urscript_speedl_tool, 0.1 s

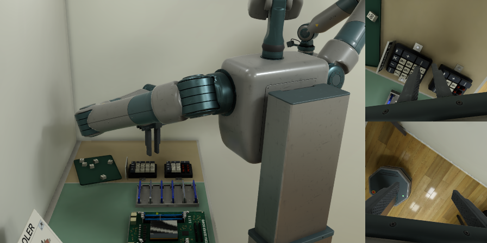R 518 566 1741, 0 100 0, 89 0 46, 128. L -109 805 1621, 0 100 0, 78 0 62, 28. Base. Camera 889, 1 38 93, 100 -2 0

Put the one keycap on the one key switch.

speedl(in_tool([0.000, 0.000, 0.000, 0.00, 0.00, 0.00]), a=5) # right
rq_move(0) # right
speedl(in_tool([0.225, -0.095, -0.002, 0.00, -0.01, -1.42]), a=5) # left
rq_move(199) # left
set_base([0.000, 0.000, 0.00])
